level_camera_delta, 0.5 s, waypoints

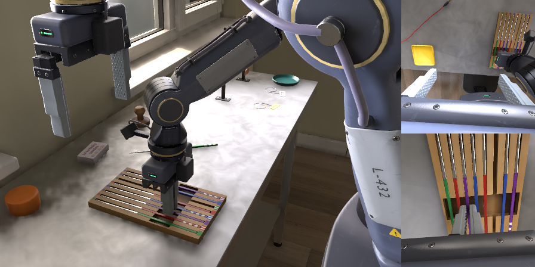R -57 485 588, 0 100 0, 42 0 91, 5. L -134 206 445, 0 100 0, 42 0 91, 110. Camera 513, 0 48 88, 100 -1 0

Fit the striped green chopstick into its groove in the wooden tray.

R508465562500485500519 L500500500500500500500
